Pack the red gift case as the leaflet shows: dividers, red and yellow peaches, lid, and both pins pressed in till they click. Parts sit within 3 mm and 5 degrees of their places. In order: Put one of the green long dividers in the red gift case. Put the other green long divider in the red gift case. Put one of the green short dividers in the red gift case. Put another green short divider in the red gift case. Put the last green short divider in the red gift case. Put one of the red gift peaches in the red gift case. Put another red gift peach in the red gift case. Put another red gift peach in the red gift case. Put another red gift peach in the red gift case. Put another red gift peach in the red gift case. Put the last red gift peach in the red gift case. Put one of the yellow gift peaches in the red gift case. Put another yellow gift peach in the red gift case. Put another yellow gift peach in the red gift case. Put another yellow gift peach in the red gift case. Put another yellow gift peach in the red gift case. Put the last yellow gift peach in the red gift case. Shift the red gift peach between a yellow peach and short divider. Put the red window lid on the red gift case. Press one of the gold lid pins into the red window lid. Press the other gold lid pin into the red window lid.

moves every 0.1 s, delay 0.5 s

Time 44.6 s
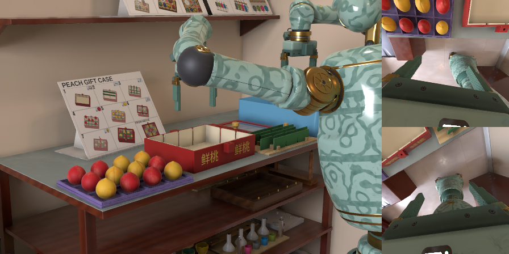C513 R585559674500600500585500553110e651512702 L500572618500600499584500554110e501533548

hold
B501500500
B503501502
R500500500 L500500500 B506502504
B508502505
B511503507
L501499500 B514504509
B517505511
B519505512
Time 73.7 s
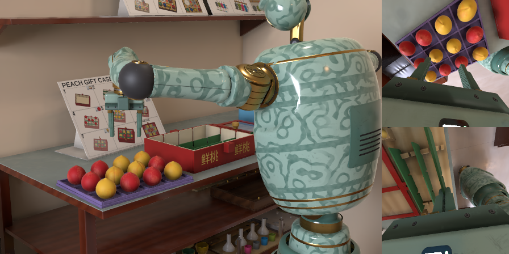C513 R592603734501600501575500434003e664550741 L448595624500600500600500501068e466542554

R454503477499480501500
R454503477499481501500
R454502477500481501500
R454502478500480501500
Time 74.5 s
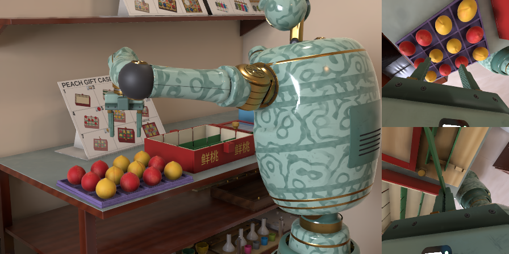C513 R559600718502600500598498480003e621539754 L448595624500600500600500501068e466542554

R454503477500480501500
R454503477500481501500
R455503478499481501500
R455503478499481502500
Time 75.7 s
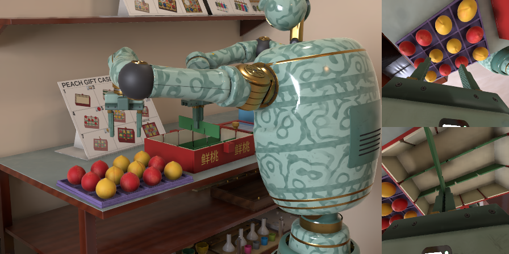C513 R501603690502600500578498562003e563538728 L448595624500600500600500501068e466542554

hold
R501502500499501499500
R501504500498500498500
R501506500497500497500
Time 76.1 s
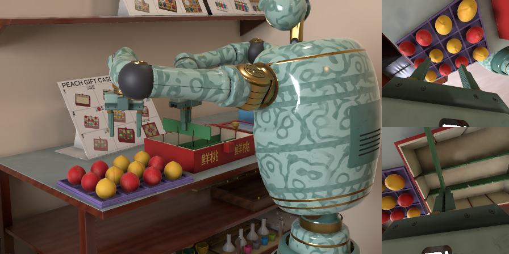C513 R492603686500600500570499571003e555539719 L448595624500600500600500501068e466542554

R500507499
R500508499498500498500
R500507500
R499506501
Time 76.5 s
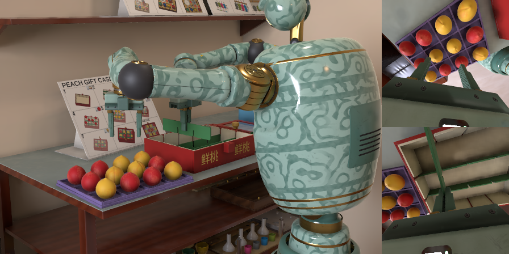C513 R492604686501600499570499571003e555539719 L448595624500600500600500501068e466542554

R499504501501500501500
R500504500502500502500
R501504500503500503500
R501505499503500503500
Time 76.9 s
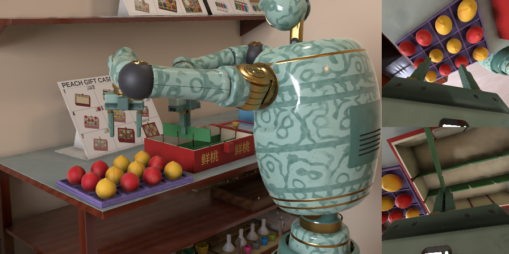C513 R492607686505600496570499572003e554542718 L448595624500600500600500501068e466542554

R501506499502500502500
R501510499
R501515500
R501519500
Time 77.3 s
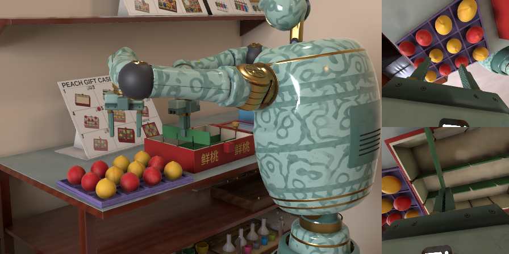C513 R492609686504600497570499572003e554543718 L448595624500600500600500501068e466542554

R501521500
R500521499
R501519499
R500514500
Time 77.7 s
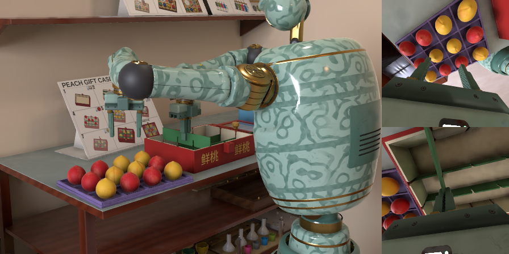C513 R492613686501600500570499572003e554544719 L448595624500600500600500501068e466542554

R501509500
R501504500
hold
hold
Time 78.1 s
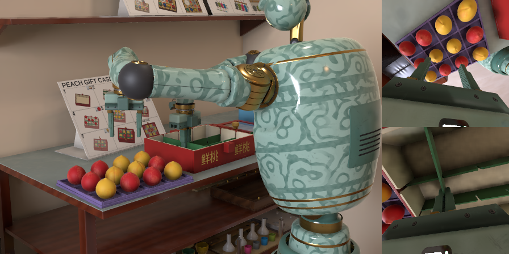C513 R492622686501600500570499572003e553549718 L448595624500600500600500501068e466542554

R501500500500500500513
hold
hold
R500499499
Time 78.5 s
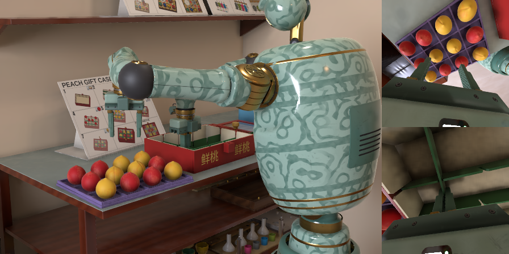C513 R492625686500600501570499572003e553552718 L448595624500600500600500501068e466542554

R500498499
R501492499
R501483500
R501468501
R502456501500501500508
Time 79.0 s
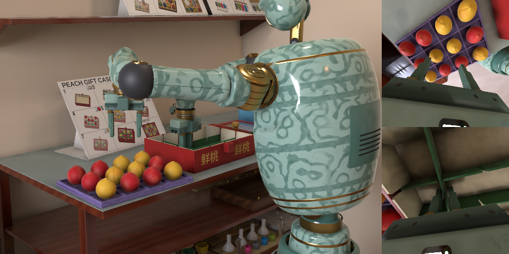C513 R492625686500600501570499572016e553552718 L448595624500600500600500501068e466542554

R507454504500508500500
R514460509500515499500
R526475517500518499500e522488525
R536489524500520500500e530495534
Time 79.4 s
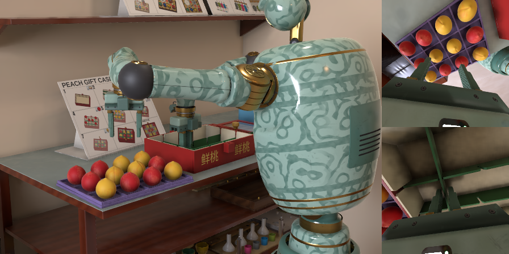C513 R492622686500600501570499572016e554550718 L448595624500600500600500501068e466542554

R541499527500520500500
R541502527500520499500
R541504526500519499500
R542504527500519499500
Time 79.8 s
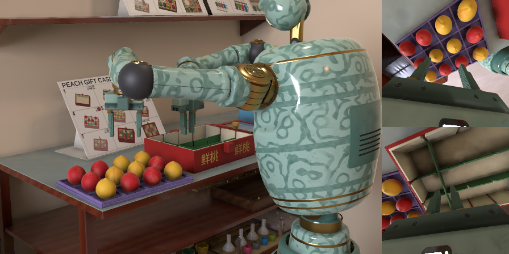C513 R494607687500600501575500567024e557539722 L448595624500600500600500501068e466542554

R542504527500520499500
R542504527500520499500
R541505526500519500500
R542505527500519500500
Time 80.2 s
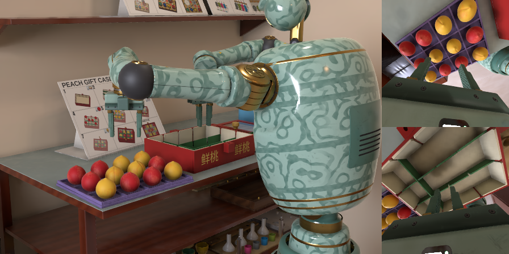C513 R510602698500600501592500540024e570537736 L448595624500600500600500501068e466543554

R542505527500520499500
R542504527500520499500
R541504526500519499500
R541504526500519499500
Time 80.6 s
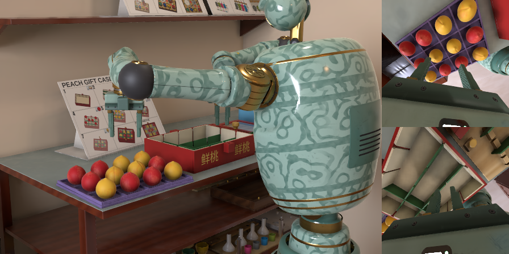C513 R527604709500600501599500513024e587538746 L448595624500600500600500501068e466543554

R541504527500520499500
R540503527500519500500
R541503527500519500500
R541504526500519499500
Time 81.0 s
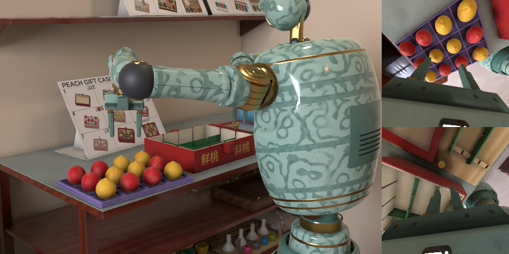C513 R542605719500600500599500489024e607540753 L448595624500600500600500501068e466543554

R541504526501520499500
R539503525501519499500
R531502520501515499500
R521502514500510500500
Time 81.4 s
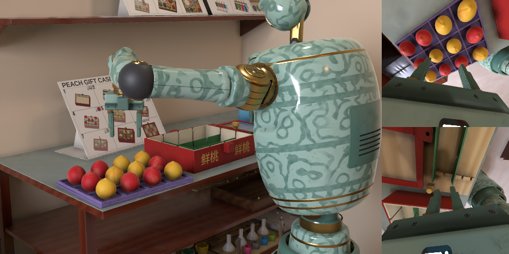C513 R561607731500600500591500459024e629543754 L448595624500600500600500501068e466543554

R511501508
hold
hold
hold
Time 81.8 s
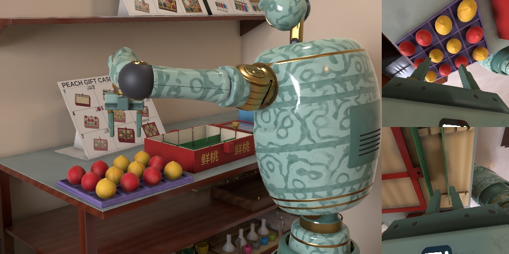C513 R577609742500600500576500435024e649547749 L448595624500600500600500501068e466543554

hold
R500507499
R500515499
R500522500
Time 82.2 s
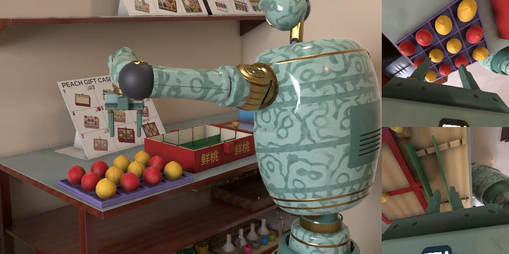C513 R583609746500600500570500429024e655548746 L448595624500600500600500501068e466543554

R500525500
R501525499
R501522499500500500500
R500516500
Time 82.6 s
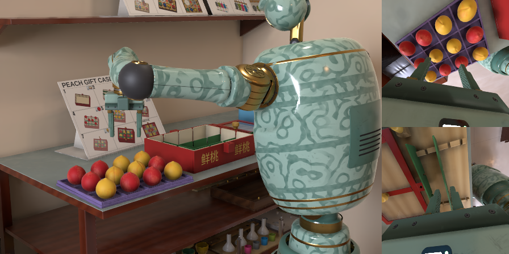C513 R583610746500600500570500429024e655548746 L448595624500600500600500501068e466543554

R500510500
hold
R501501499
hold
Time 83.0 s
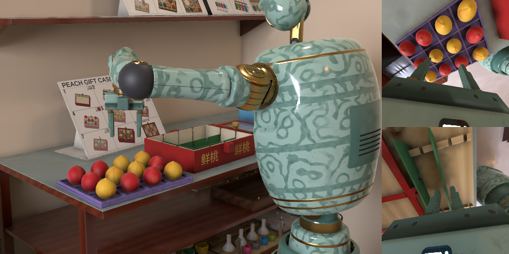C513 R583620746500600500570500429024e653551747 L448595624500600500600500501068e466543554

R500500500500500500476
hold
hold
hold
